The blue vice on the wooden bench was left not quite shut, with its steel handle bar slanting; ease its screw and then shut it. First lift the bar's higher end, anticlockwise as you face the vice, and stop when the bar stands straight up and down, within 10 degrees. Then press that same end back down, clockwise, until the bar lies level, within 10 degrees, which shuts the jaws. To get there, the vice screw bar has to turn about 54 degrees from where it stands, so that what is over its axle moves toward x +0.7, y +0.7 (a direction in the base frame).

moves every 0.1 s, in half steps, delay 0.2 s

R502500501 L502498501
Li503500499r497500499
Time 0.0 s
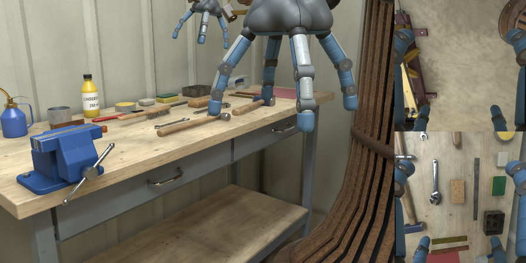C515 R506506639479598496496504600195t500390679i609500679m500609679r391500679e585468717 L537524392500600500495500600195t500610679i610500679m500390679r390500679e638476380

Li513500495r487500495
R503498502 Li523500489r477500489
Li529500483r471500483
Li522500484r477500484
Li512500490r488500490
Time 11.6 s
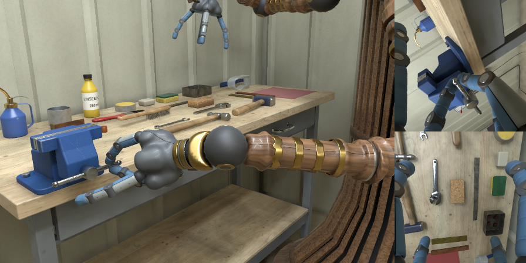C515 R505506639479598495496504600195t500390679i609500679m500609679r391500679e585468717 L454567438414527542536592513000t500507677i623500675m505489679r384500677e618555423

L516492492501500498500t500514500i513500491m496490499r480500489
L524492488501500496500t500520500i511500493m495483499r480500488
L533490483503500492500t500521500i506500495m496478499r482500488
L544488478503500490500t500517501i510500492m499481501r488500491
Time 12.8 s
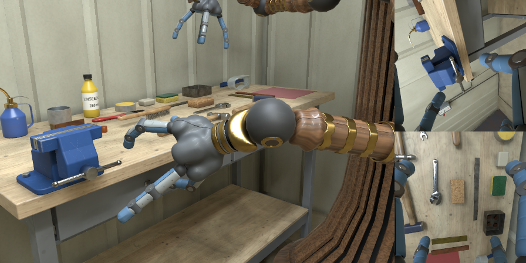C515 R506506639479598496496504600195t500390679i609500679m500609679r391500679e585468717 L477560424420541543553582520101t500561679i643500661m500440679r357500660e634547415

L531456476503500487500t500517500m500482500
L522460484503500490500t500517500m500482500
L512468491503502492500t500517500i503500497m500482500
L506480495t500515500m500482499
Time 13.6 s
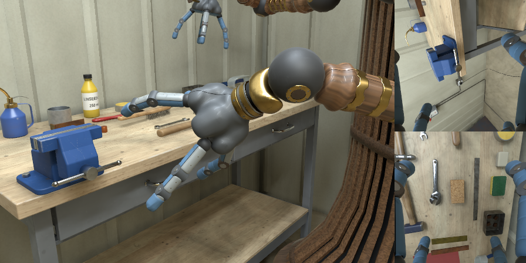C515 R505506639479598496496504600195t500390679i609500679m500609679r391500679e585468717 L488547416427551546565572524190t500604679i641500662m500395679r354500657e639535404

Li506500495
hold
Li505500496
Li503500497
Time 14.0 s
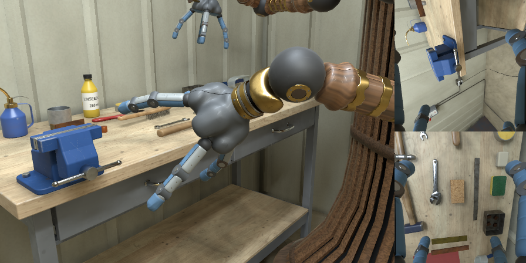C515 R506506639479598496496504600195t500390679i609500679m500609679r391500679e585468717 L488547416427551546565572524195t500610679i640500663m500390679r354500657e639535404

hold
hold
hold
hold
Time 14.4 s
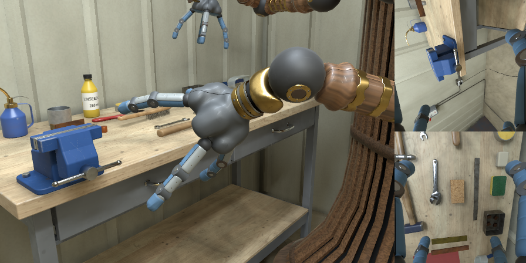C515 R506506639479598496496504600195t500390679i609500679m500609679r391500679e585468717 L488547416427551546565572524195t500609679i645500658m500390679r354500657e639535404

hold
hold
hold
hold
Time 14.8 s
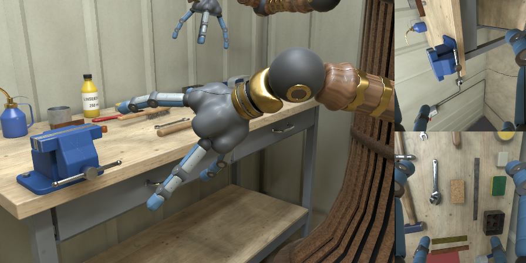C515 R506506639479598496496504600195t500390679i609500679m500609679r391500679e585468717 L488547416427551546565572524195t500609679i646500657m500390679r354500657e639535404

hold
hold
hold
hold
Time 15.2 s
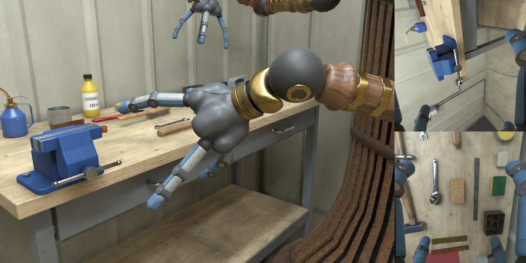C515 R506506639479598496496504600195t500390679i609500679m500609679r391500679e585468717 L488547416427551546565572524195t500609679i646500657m500390679r354500657e639535404

done
